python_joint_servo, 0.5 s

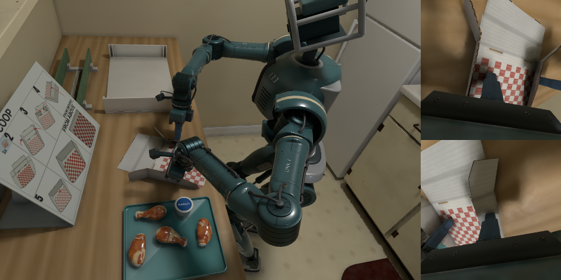R joints 86 0 -90 86 -92 77 -94, 402 135 35, 0 23 -97, -2 -97 -23, 0. L joints 98 86 -111 130 80 -51 48, 386 278 17, 35 -32 -88, -1 -94 33, 0. Torso joints 342. Base. Camera 225 865 737, 6 -73 -68, -98 -18 12
right.servo_j([1.506, 0.004, -1.562, 1.495, -1.613, 1.339, -1.639])
right.gripper.move(0.000)
left.servo_j([1.704, 1.503, -1.931, 2.272, 1.399, -0.898, 0.846])
left.gripper.move(0.000)
torso.move(0.342)
base.move(0.000, 0.000, 0.000)

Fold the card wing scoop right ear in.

right.servo_j([1.499, 0.115, -1.567, 1.503, -1.594, 1.359, -1.744])
left.servo_j([1.690, 1.489, -1.945, 2.257, 1.394, -0.887, 0.846])
left.gripper.move(0.001)
